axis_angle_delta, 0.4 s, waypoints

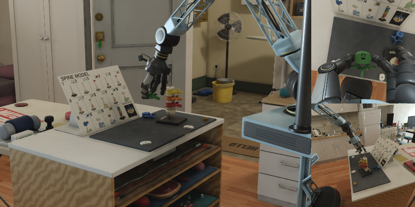R 712 245 195, 32 13 -94, 41 -91 1, 40, tips 0 -33 175, 30 96 176, 0 30 178, -30 95 176. Base. Camera -864 1511 638, 75 -62 -24, -64 -77 0

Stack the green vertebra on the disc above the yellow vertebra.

position: 0.1 -12.4 10.4; rotation: -0.85 0.51 0.07 3.3; gripper: 2.6; thumb: 0.0 1.7 -0.5; index: 0.0 0.0 0.0; middle: 0.0 -2.6 -0.9; ring: 0.0 0.0 0.0
base: 0.0 0.0 0.0
